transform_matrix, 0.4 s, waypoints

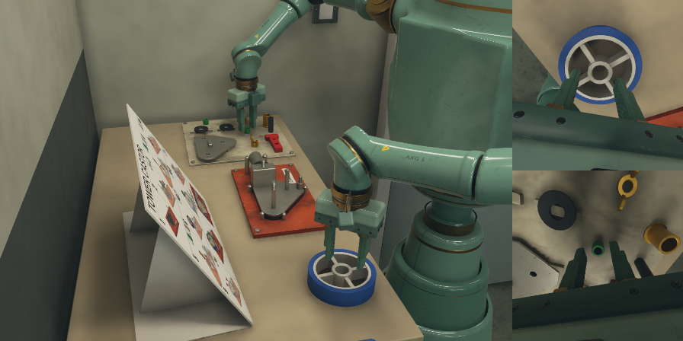R 287 -554 26, 0 0 -100, -98 -22 0, 34. L 448 133 56, 0 1 -100, 54 -84 -1, 49. Base. Camera 938 689 625, -42 -77 -47, -88 48 0
right matrix: 0.219 -0.976 0.000 0.287 -0.976 -0.219 -0.001 -0.554 0.001 0.001 -1.000 0.026; gripper: 0.034
left matrix: 0.841 0.541 -0.003 0.448 0.541 -0.841 0.007 0.133 0.001 -0.008 -1.000 0.056; gripper: 0.049
base: 0.000 0.000 0.000

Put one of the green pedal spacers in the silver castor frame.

right matrix: 0.218 -0.976 0.000 0.287 -0.976 -0.218 -0.002 -0.553 0.002 0.000 -1.000 0.015
left matrix: 0.841 0.541 -0.003 0.449 0.541 -0.841 0.007 0.133 0.001 -0.008 -1.000 0.056
